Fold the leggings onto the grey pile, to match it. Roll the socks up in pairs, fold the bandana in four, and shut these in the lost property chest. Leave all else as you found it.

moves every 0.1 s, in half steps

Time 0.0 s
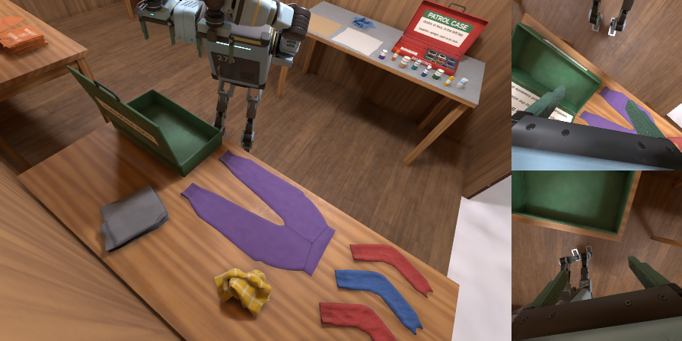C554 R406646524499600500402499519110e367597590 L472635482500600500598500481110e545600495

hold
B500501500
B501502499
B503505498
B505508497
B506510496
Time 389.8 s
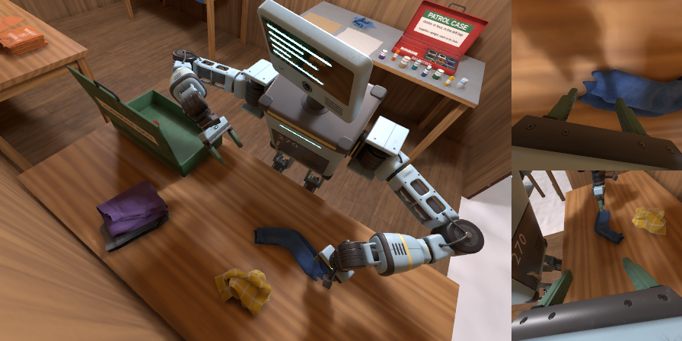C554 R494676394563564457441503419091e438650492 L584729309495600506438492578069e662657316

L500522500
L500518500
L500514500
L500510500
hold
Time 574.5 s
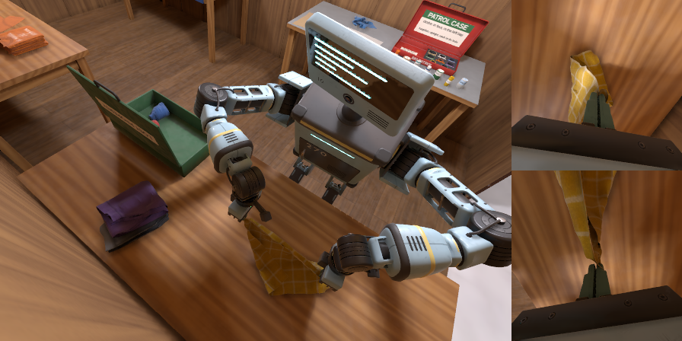C554 R506689340499600500443499418002e475630410 L569689296499600499451499413002e645618302

R499446499497500503500 L499446499496500502500
R499450499 L497448497
R498448496497500503500 L497448497499500501500
R497450494 L497450494499500501500
R496452496496500502500e507476504 L498450496497500503500
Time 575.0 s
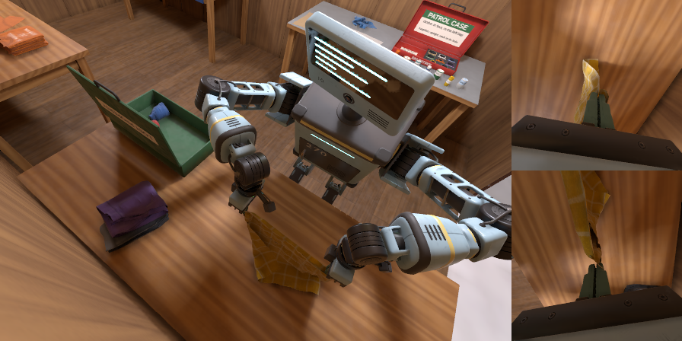C554 R505675340497600498443496418002e476624411 L569675295498600497451496413002e647613305

R496450496e509472505 L497452497496500502500
R497452497497500503500 L496452496
R497454494 L496452496499500501500
R496456493497500503500 L497456494497500503500
R496456493496500502500 L497456492494500503500
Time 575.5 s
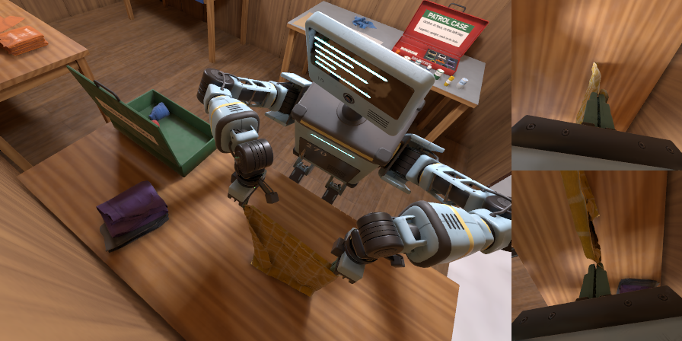C554 R504662338495600495443493418002e479618412 L568662294496600495452493413002e647609307

R496456493494500503500 L493456490494500503500
R493458490494500503500 L491458489494500503500
R490460485496500504500 L491458486494500503500e492500500
R488460481496500504500 L488460483496500504500
R488460481493500504500e515478495 L487462482496500504500
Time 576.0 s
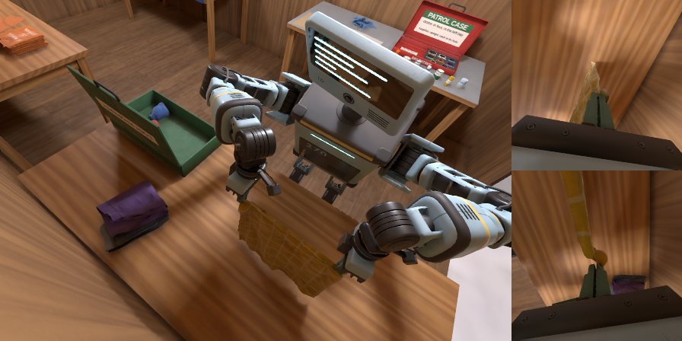C554 R502651335493599491443488419002e482614411 L566651291493599490452488413002e645607309

R485460481493500504500 L485462481494500503500
R484462479494500503500 L484462479494500503500
R484464476494500503500 L484462476494500503500
R484464474495500506500 L484464474493500504500
R482464475495500506500 L484466474493500504500
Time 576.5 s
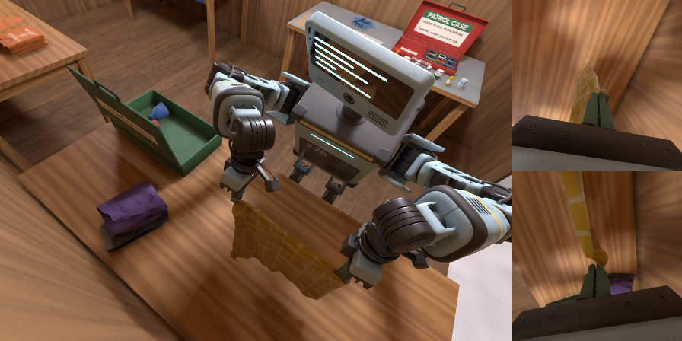C554 R498641329489598485444482420002e486610408 L562641285489598485452482414002e641604311

R484468476494500503500 L484468476494500503500
R488480483 L488480486
R496494493499500501500 L494494495499500501500
hold
hold
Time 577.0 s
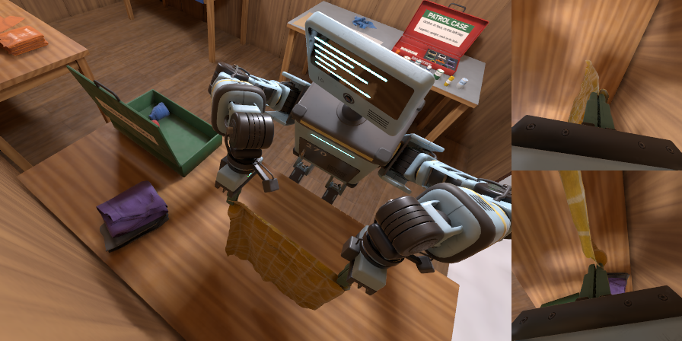C554 R496636326488598483444479420002e489609406 L559636282488598483453479414002e638603312

hold
hold
hold
hold
hold
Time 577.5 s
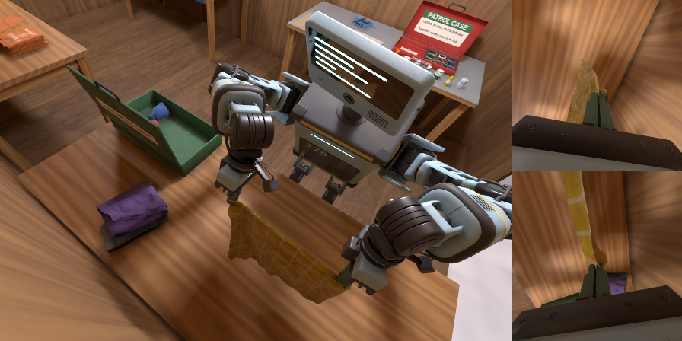C554 R496636326488598483444479420002e489609406 L559636282488598483453479414002e638603312

hold
hold
hold
hold
hold
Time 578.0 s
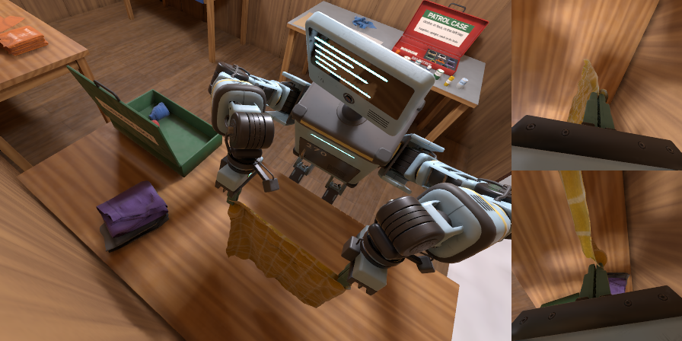C554 R496636326488598483444479420002e489609406 L560636282488598483453479414002e638603312

hold
hold
hold
hold
hold
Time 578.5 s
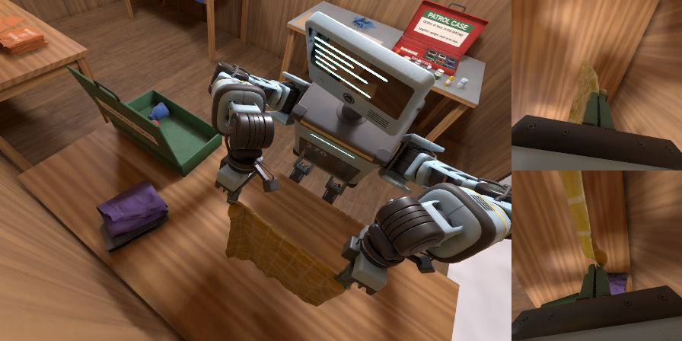C554 R496636326488598483444479420002e489609406 L560636282488598483453479414002e638603312

hold
hold
hold
hold
hold
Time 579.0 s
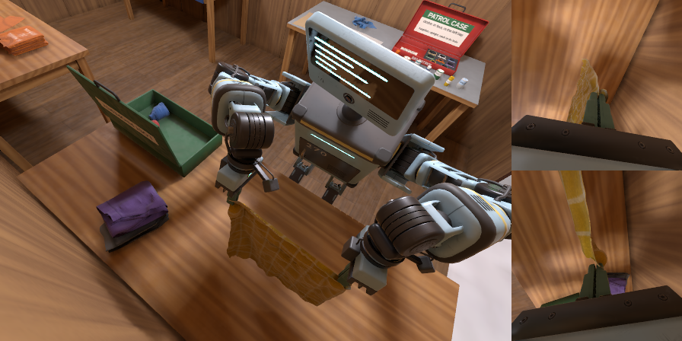C554 R496636326488598483444479420002e489609406 L560636282488598483453479414002e638603312

hold
hold
hold
hold
hold
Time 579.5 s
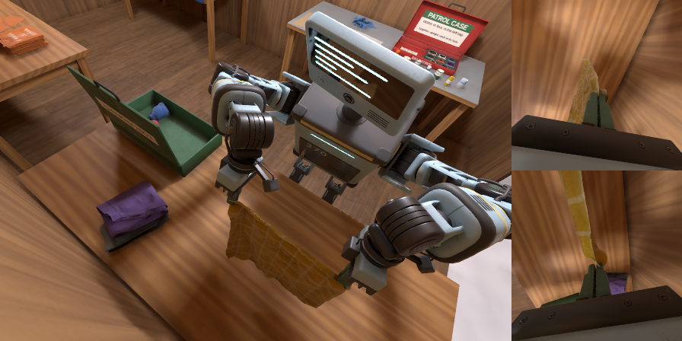C554 R496636326488598483444479420002e489609406 L560636282488598483453479414002e638603312

hold
hold
hold
hold
hold
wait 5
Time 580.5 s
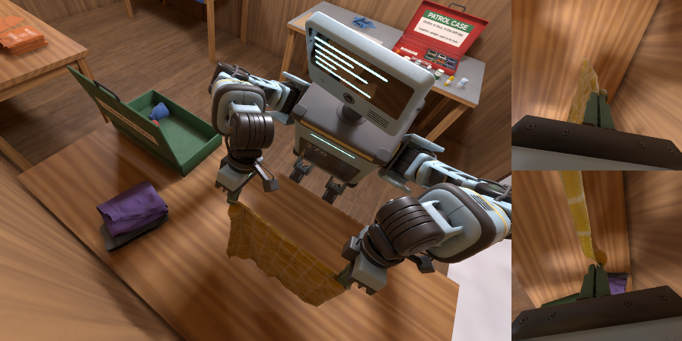C554 R496636326488598483444479420002e489609406 L560636282488598483453479414002e638603312

R497520497501504499500 L498522496501502499500
R494542495501506496500e490514499 L498544493503504497500
R493554496503508494500 L500554492504504496500
R499552501503508494500 L500552497504504496500
R505552510505510494500 L504550507505506494500
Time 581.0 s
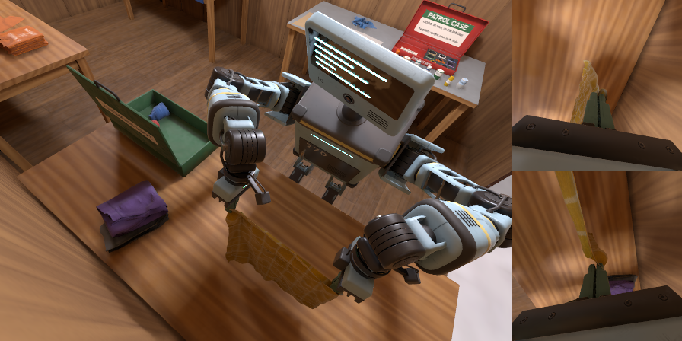C554 R495648326491599486438483423002e486613406 L559648281490599486449483415002e638607309

R510550515505510494500 L510550515505506494500
R516550524507510493500 L518550522507506496500
R521550530508510494500e482514516 L524550530508506494500
R524550536508508494500e484508518 L525550535508506494500
R525548537507508493500e481514518 L525550537507506493500
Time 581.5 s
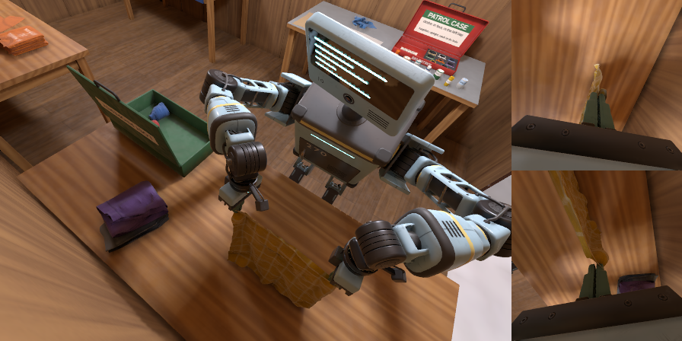C554 R500661333495600493431491428002e481617409 L565661288495600493444491418002e642612306

R525550535507510493500e482518513 L525550535507506493500
R525550535507510496500 L525550535508506494500
R524550536507510496500 L525550535508506497500
R525550537507510496500 L525550537507506496500e520512494
R527550539508508494500 L527550539507508496500e518510495
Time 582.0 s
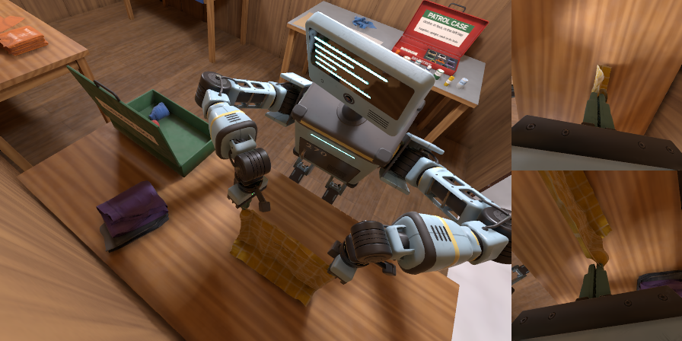C554 R507675342499600499425499434002e477622413 L571675298499600499439499421002e648616303

R527550539508508494500 L527550539507508496500
R527550539507510496500 L528552537507506496500
R528550540507510496500 L530550539507506496500
R528548540507510496500 L528548540507506496500
R528546540505510494500e490514510 L528546540507506496500
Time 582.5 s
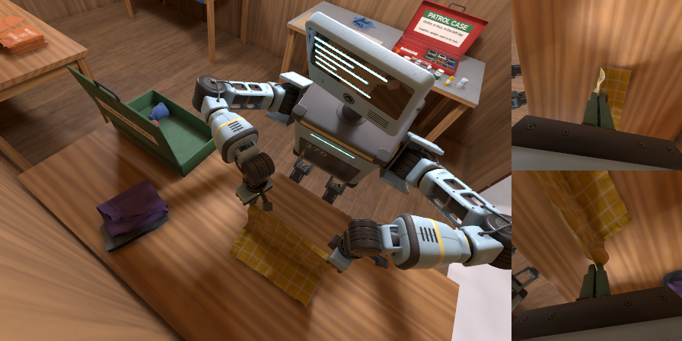C554 R514688353503600505419506441002e473627415 L579688308503600505435506425002e652621302

R527544542505510494500e492514509 L528544540507506496500
R528540540507508496500e492512509 L528542540507506496500
R528540540507508496500 L530540539507506496500
R527540539506508497500 L530540539506506497500
R527538539506506497500 L527536539504504498500
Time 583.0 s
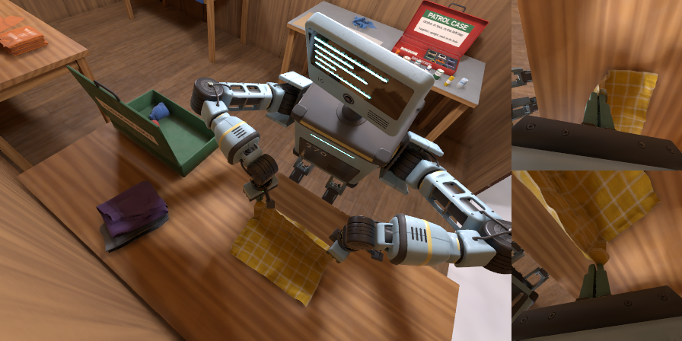C554 R522699364507599510415511448002e471631417 L586699319507599510431512429002e656626300

R527536539506506497500 L527536539504504496500
R527536539506506497500 L527536539506504497500e506510497
R527534539506506497500 L528536537506504497500
R528534540506508497500 L530534539506506497500
R528534540504508498500e499508499 L528534540506506497500
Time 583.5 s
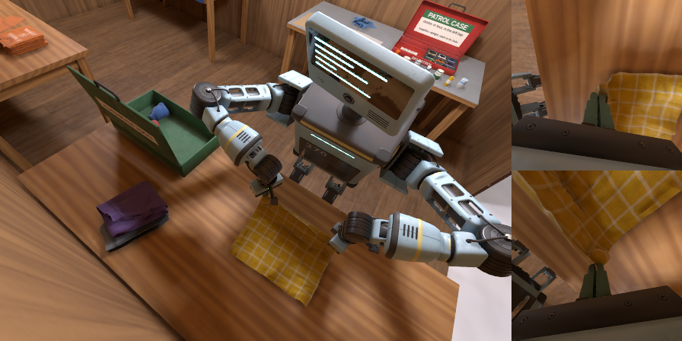C554 R529709374510598514413516454002e470636418 L594709329510598514428517433002e657629299

R527532542506506500500e500510497 L528532540504504498500
R527530542507506498500e498516496 L528530540504504498500
R528528540506506497500e497518497 L528530540506504497500
R528530540506506497500e498516496 L530530539506504497500e497514497
R528526540506508497500 L530524539506506497500
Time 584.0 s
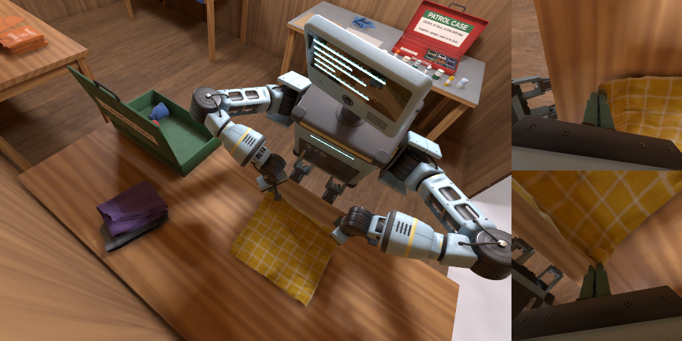C554 R536717385513597518410519460002e469640417 L601717340512598518426521436002e658634298

R527522536504506498500 L525522537504506498500
R516518526504504498500 L518520525
hold
hold
L500500500501500499500
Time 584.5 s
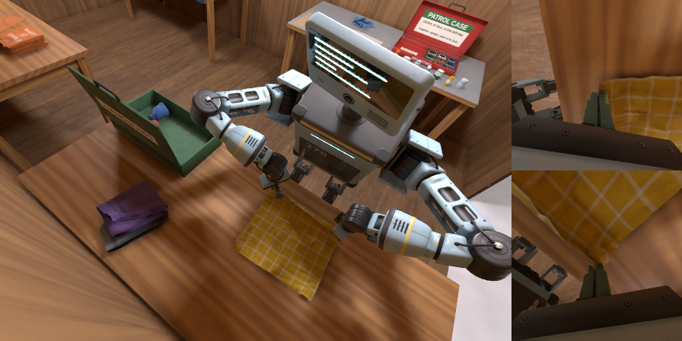C554 R539720389514597520410521463002e469642416 L604720344514597520425523438002e657636298

hold
hold
hold
R494486492496494502500 L493484490496496502500
R488472483492486503500 L487470482492494503500
R487466479492484503500 L485466478490492505500
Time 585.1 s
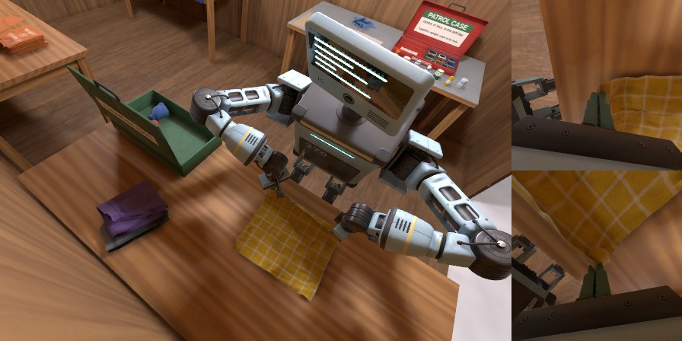C554 R538717387512598518411519458002e469640417 L602717342512598518426521436002e658634298

R485468478492484503500 L485468478492492503500
R484470476489484503500 L485470478492492503500
R482474478489484503500 L482472478490492505500
R484478476492484503500 L484476476490492505500
R484478476492484503500e502480504 L484478476493492504500e504478507
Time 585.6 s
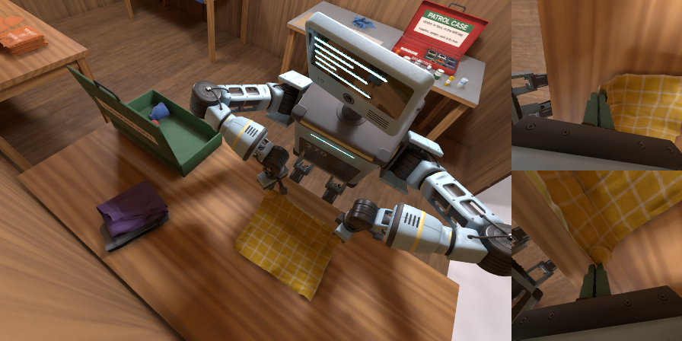C554 R534709381507599511418512444002e469635419 L598709336508599510431512429002e660629300

R484480476490484505500 L482480475493492504500e503480506
R482482475492486506500 L482482475492492506500
R481486474492486506500 L481484474492492506500
R482486472492486506500 L481484474492492506500
R482486472492486506500 L481486474492492506500
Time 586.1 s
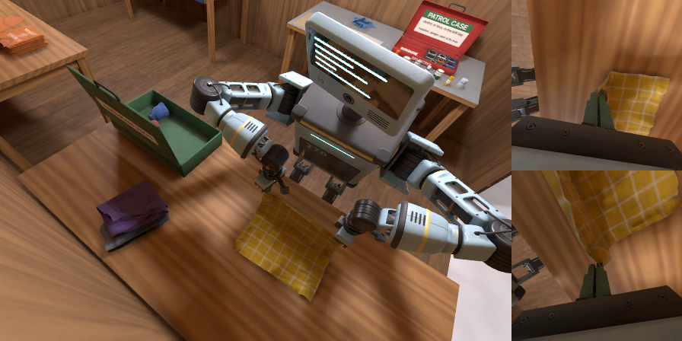C554 R529704375502600503426504432002e470632419 L594704330502600504436504423002e660626301

R482486472493486504500 L481486471492492506500
R479486472493486504500 L479488470492492506500
R478488471492486506500 L479488470492492506500
R479490470492486506500 L479490470493492504500
R479492470492486506500 L479492470493492504500
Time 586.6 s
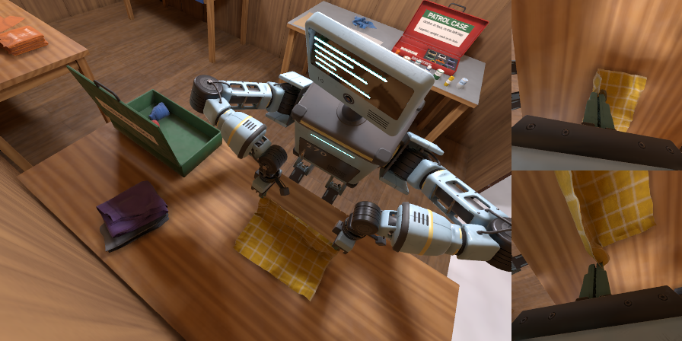C554 R524701367497600497436495423002e470631420 L588701322497600497442495419002e660624301

R478494468492486506500e503490500 L479494470490492505500
R479496470492486506500e503492500 L479496472492494506500
R488498481 L487498482494496503500e493492502
hold
hold
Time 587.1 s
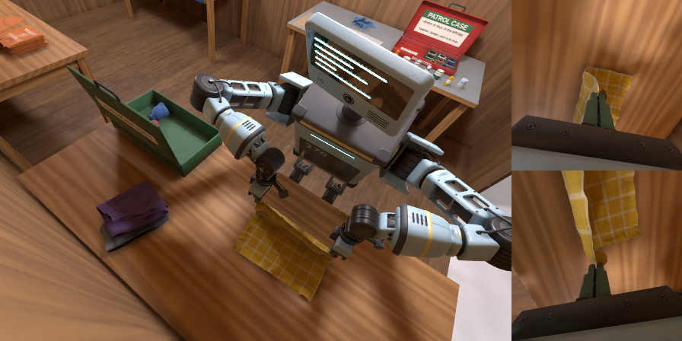C554 R520700361494599491443489418002e471629419 L584699316494599491446489417002e658623301

hold
L500500500
hold
hold
hold
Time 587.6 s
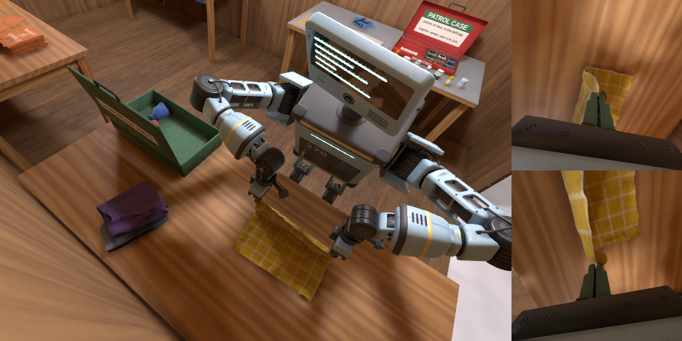C554 R520700361494599491443489418002e471629419 L584700316494599491446489416002e658623301

hold
hold
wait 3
R490504485503498497500 L494506489503498500500
R479508467505498494500 L486512476504496498500
R475510460508500494500 L482516472504494498500
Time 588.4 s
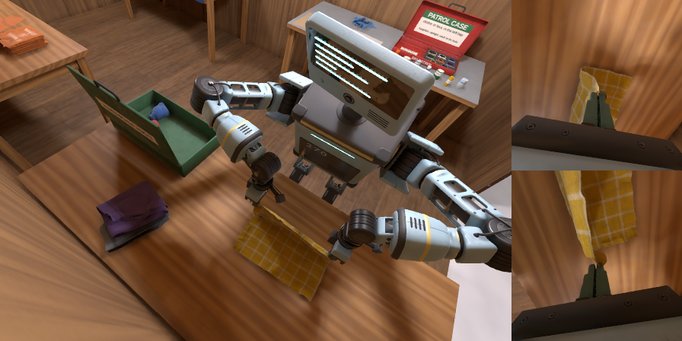C554 R517701357497600494443493418002e471631418 L582701313495600493448491415002e657624301

R476512461507500496500 L484514474504494498500
R479512464507498496500 L485514475504494498500
R480512465507498496500 L485516475503494497500
R480512465507500496500 L486518476503494497500
R481516468507500496500 L486518476504494498500
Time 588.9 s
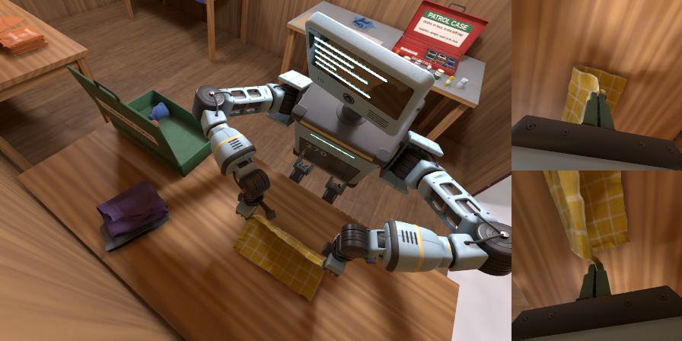C554 R511704347501600502444502417002e473635412 L578706306498600496452496412002e653627299

R482516469507500496500 L487518479504494498500
R483516471508500494500 L488518481504496498500
R484516474507498496500 L488518481504496498500
R486518476507498496500 L489518482503494497500
R488518478507500496500e513510477 L489518482503494497500
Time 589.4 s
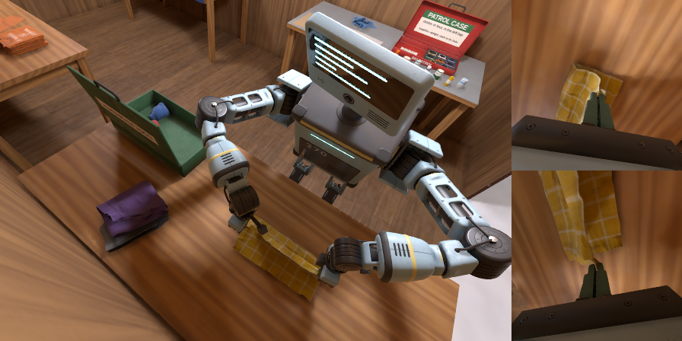C554 R507709340506599509445511417002e475640406 L575711301500600500457500410002e649631298

R488520478507500493500 L491522483503494497500
R487522479507498493500 L491524483506492497500
R488526481508498494500 L491524483506492497500
R489526482508500494500 L491522483503494497500e476508499
R491526483508500494500 L492524485503494497500
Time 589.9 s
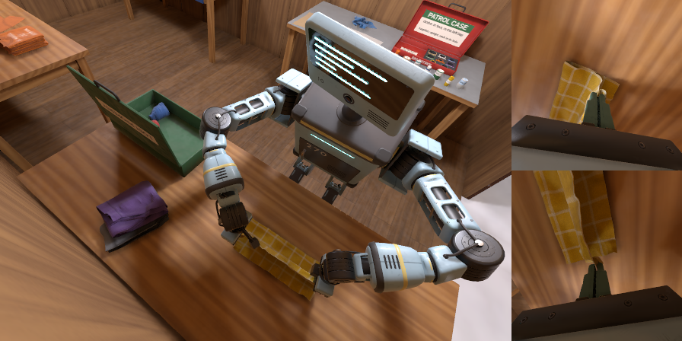C554 R504715335512598516446520418002e479646400 L573717297503600504462505408002e644635297

R492526485508498494500 L493524488504494496500
R492526485507498496500 L494526489504494496500
R494528486507498496500 L494524489503494497500
R494526489508500494500 L495522490504494498500
R495524490508500494500 L497520492504494498500
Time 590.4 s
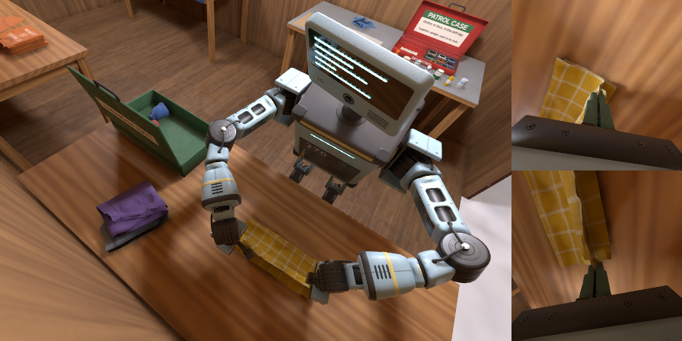C554 R502722331517596524448530420002e484652393 L571723294505599509468510406002e639639297

R495520490507500496500 L497520492503496497500
R494520492506500497500 L497518492503496497500
R496520493506500497500 L497516494503496497500
R497520494507500496500 L498516496
R500518494506500497500 L500516494501498499500
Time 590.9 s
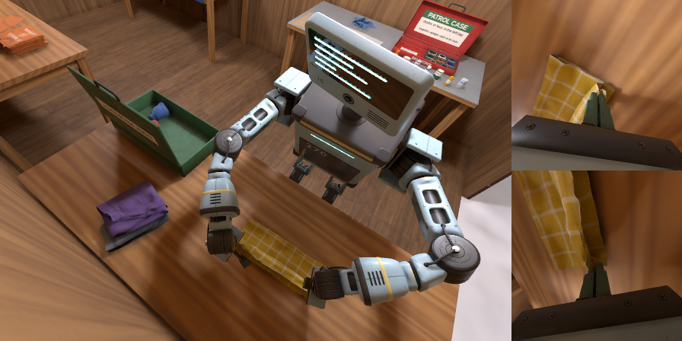C554 R501728330521593530450536422002e490658388 L570728292507599511471513405002e636642297

R500512497504500498500 L500510497501498499500
L500504500
hold
hold
hold
R507484512496500502500e477474519 L507486510499504501500
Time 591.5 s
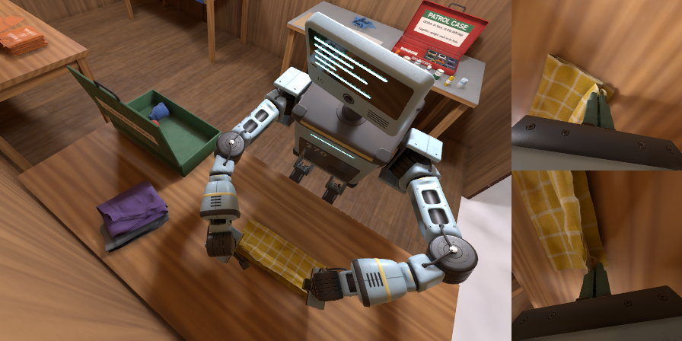C554 R502729329521593531450537422002e492660387 L570729292507599512472513405002e636643297

R516466526492500506500 L512472519496508504500
R520456535490500507500 L515464525493512504500
R521462533489502506500 L516466526493512504500
R519462532489502506500 L516468524496510504500
R519464532490500507500 L515470522496510504500
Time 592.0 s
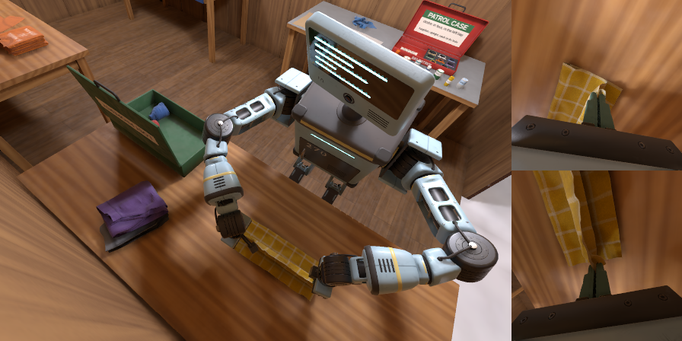C554 R506719337515596521447526419002e480649398 L574721298504600506462507408002e643637297

R519466532490500507500 L515470525496512504500
R518466531490500507500 L515470525494512503500
R519468529490502507500 L516472524494512503500
R519470529490502507500e485466530 L516474524495512506500
R519470532492500506500 L516474526496510504500
